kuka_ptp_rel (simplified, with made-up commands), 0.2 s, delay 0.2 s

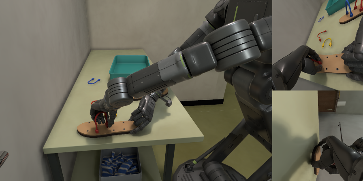R joints 38 15 -68 80 16 -29 -35, 527 63 12, 77 0 -64, 0 100 0, 37, tips 15 12 124, 15 84 126, 6 46 63, -10 43 56, -22 42 51. L joints 80 14 -121 42 -21 34 106, 622 72 48, 6 -11 -99, -45 89 -12, 15, tips 15 -31 124, 21 -61 126, 4 -62 126, -13 -62 122, -28 -64 109. Torso joints 380. Base. Camera 607 661 454, -15 -89 -42, -99 16 1

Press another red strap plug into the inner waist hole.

R: GRIP(22.2)
L: PTP_REL {A1 -0.02, A2 -0.02, A3 0.01, A4 -0.05, A5 0.00, A6 0.03, A7 -0.01}
L: GRIP(2.0)
L: SET_thumb({thumb_x 0.1, thumb_y -2.5, thumb_z 0.0})
L: SET_index({index_x 0.0, index_y -1.5, index_z -0.8})
L: SET_middle({middle_x 0.0, middle_y 4.3, middle_z 0.0})
L: SET_ring({ring_x 0.0, ring_y 4.3, ring_z 0.1})
L: SET_little({little_x -0.8, little_y 4.1, little_z 0.0})
